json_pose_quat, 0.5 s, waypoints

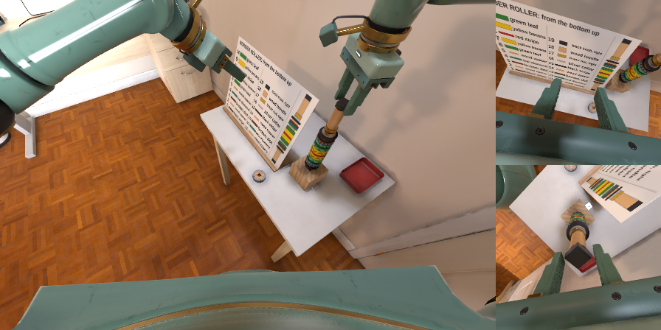R 480 -236 1047, 0 0 -100, 100 7 0, 42. L 580 12 1068, 35 -55 -76, -84 -54 0, 48. Base. Camera 147 -3 1330, 53 -2 -85, -5 -100 0
{"right": {"position": [0.480, -0.236, 1.047], "rotation": [0.001, 0.682, 0.732, 0.001], "gripper": 0.042}, "left": {"position": [0.580, 0.012, 1.068], "rotation": [0.166, 0.822, -0.453, 0.304], "gripper": 0.048}, "base": [0.000, 0.000, 0.000]}

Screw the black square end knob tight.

{"right": {"position": [0.479, -0.236, 1.047], "rotation": [0.001, 0.454, 0.891, 0.002], "gripper": 0.002}, "left": {"position": [0.580, 0.012, 1.069]}}
